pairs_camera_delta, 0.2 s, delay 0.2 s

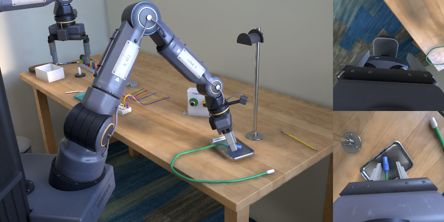R 226 111 1360, 39 86 34, -12 41 -90, 41. L -330 -178 1388, 5 91 40, 98 3 -20, 110. Camera 693, -5 -91 -40

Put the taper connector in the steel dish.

R: position x=-17 y=-53 z=-32 rotation rx=+0.1 ry=+0.0 rz=-0.2 grip=+61 | L: position x=+0 y=+0 z=+0 rotation rx=+0.1 ry=+0.0 rz=-0.1
